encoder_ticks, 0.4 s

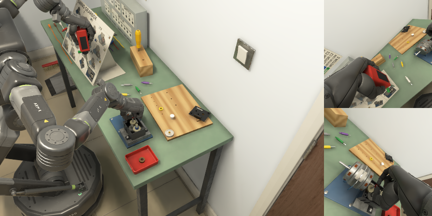R joints 52 88 -67 133 43 -56 59, 376 -346 91, 1 -4 -100, 100 -1 1, 1, tips 18 34 107, 19 56 108, 6 44 64, -10 42 58, -22 41 52. L joints 117 21 -85 132 80 -92 101, 320 0 284, 0 1 -100, -98 17 0, 36, tips 15 -19 124, 21 -70 125, 4 -70 125, -13 -68 121, -27 -67 109. Torso joints 286. Base. Camera 47 -1082 992, 37 58 -72, 86 -51 3
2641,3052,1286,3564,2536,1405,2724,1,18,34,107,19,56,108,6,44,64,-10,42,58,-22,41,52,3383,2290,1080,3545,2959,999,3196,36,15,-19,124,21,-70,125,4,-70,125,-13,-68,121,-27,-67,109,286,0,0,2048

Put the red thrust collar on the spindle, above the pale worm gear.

2626,3045,1275,3557,2509,1416,2739,0,19,38,105,19,52,106,6,44,65,-10,42,58,-21,40,53,3384,2290,1081,3544,2960,999,3195,21,17,-58,111,20,-49,118,5,-58,121,-12,-62,120,-27,-67,109,286,0,0,2048
